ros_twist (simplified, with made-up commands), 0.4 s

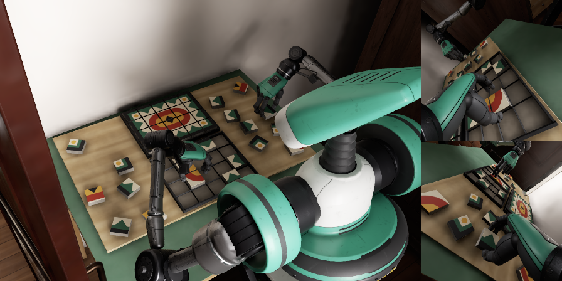R 564 -255 51, 1 2 -100, -8 100 2, 45, tips 15 16 124, 23 76 125, 6 76 125, -9 40 60, -21 40 54. L 432 124 53, 1 -2 -100, -1 100 -2, 57, tips 15 -10 124, 24 -82 125, 7 -83 125, -10 -41 65, -21 -40 58. Base. Camera -258 570 1070, 56 -40 -72, -52 -85 7

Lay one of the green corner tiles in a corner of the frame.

right_twist: {linear: {x: -0.043, y: 0.117, z: 0.035}, angular: {x: 0.00, y: 0.00, z: -0.03}}
right_gripper: {position: 0.030}
right_thumb: {thumb_x: 0.000, thumb_y: 0.000, thumb_z: 0.000}
right_index: {index_x: 0.000, index_y: 0.000, index_z: 0.000}
right_middle: {middle_x: 0.000, middle_y: 0.000, middle_z: 0.000}
right_ring: {ring_x: -0.002, ring_y: 0.003, ring_z: -0.001}
right_little: {little_x: 0.000, little_y: 0.001, little_z: -0.003}
left_twist: {linear: {x: 0.083, y: 0.092, z: 0.031}, angular: {x: -0.01, y: 0.02, z: 0.83}}
left_gripper: {position: 0.057}
left_thumb: {thumb_x: 0.000, thumb_y: 0.000, thumb_z: 0.000}
left_index: {index_x: 0.000, index_y: 0.000, index_z: 0.000}
left_middle: {middle_x: 0.000, middle_y: 0.000, middle_z: 0.000}
left_ring: {ring_x: 0.000, ring_y: 0.003, ring_z: 0.002}
left_little: {little_x: -0.002, little_y: 0.000, little_z: 0.003}
cmd_vel: {linear: {x: 0.000, y: 0.000}, angular: {z: 0.000}}
